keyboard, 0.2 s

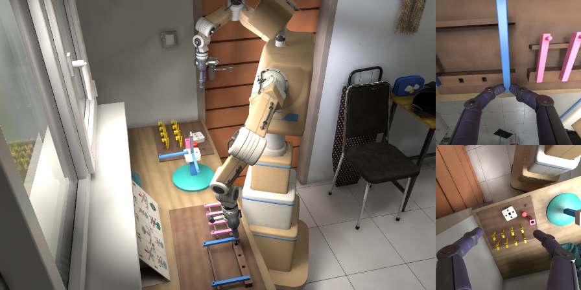R -83 828 1766, 0 100 0, -9 0 -100, 90, tips 0 -53 146, 0 53 147. L 62 1101 977, 15 99 3, -20 0 98, 5, tips 0 9 145, 0 -12 146. Base. Camera 1177, 0 57 82, 100 1 0

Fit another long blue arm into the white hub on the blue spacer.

L> a1 r13 w2 q1 x5
